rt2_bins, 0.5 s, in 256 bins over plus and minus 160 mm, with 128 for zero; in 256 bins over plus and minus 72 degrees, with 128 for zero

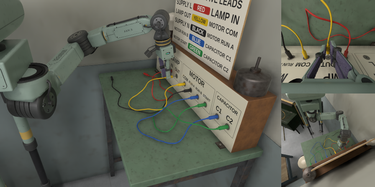R 737 212 90, 20 3 -98, -11 99 0, 11. Base. Camera 465 -607 504, 15 84 -52, 98 -17 1

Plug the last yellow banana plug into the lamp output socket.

0 138 129 128 128 127 128 255 128 128 128
